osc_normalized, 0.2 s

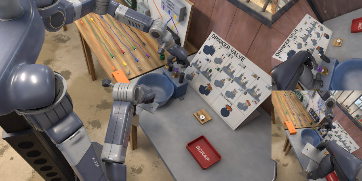R 365 -65 233, 0 0 -100, 71 71 0, 83, tips 15 -2 125, 24 96 126, 6 96 126, -10 43 56, -22 42 51. L 617 160 164, 0 0 -100, -91 42 0, 21, tips 16 -21 106, 17 -71 108, 6 -43 74, -10 -41 65, -21 -39 59. Base. Camera 225 -578 978, 15 61 -78, 97 -24 -1

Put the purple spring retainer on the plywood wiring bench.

[0.000, 0.000, 0.000, 0.000, 0.000, 0.000, -0.42, 0.000, 0.000, 0.000, 0.000, 0.000, 0.000, 0.000, 0.000, 0.000, 0.000, 0.000, 0.000, 0.000, 0.000, 0.000, 0.003, 0.000, -0.055, 0.000, 0.000, 0.000, 0.61, -0.001, -0.007, -0.002, 0.002, 0.004, -0.001, 0.000, -0.008, -0.001, 0.000, 0.006, 0.002, -0.002, -0.007, -0.001, 0.000, 0.000, 0.000]
